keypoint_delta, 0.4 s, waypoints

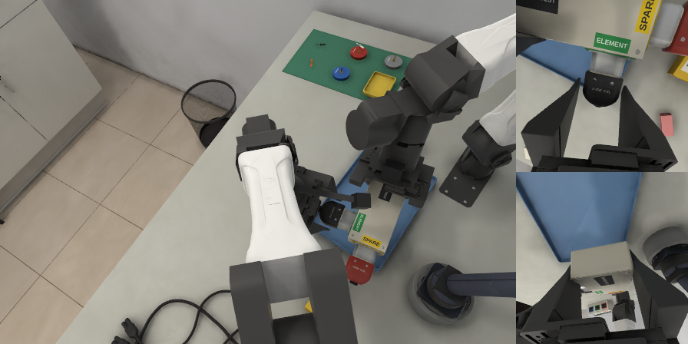R 179 606 307, -12 94 -32, 88 -5 -47, 66. L 69 617 263, 41 91 11, -43 29 -86, 56. Camera 1512, -9 86 50, 99 11 0

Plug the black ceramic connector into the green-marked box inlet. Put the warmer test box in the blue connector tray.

R500500500509500495491501505 L481486497498501496501499504
